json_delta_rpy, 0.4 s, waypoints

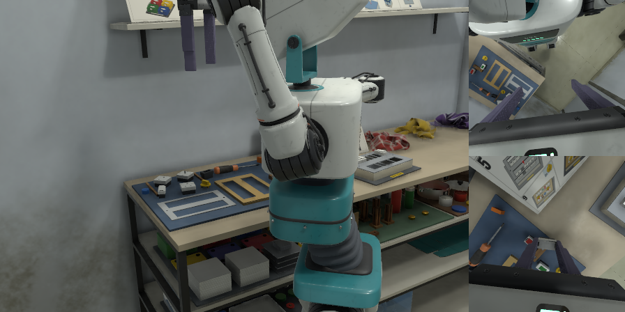R 197 -618 102, 0 0 -100, -97 25 0, 46. L 303 36 518, 0 0 -100, 0 100 0, 128. Base. Camera -80 1063 634, 28 -91 -31, -96 -28 -4

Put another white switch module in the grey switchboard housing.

{"right": {"position": {"x": 1.9, "y": 0.6, "z": 0.0}, "rotation": {"roll": -0.1, "pitch": 0.2, "yaw": 0.0}, "grip": 0.28}, "left": {"position": {"x": -0.4, "y": 1.0, "z": 0.2}, "rotation": {"roll": -0.1, "pitch": 0.0, "yaw": 0.0}}, "base": {"forward": 0.0, "left": 0.0, "turn_left": -1.2}}
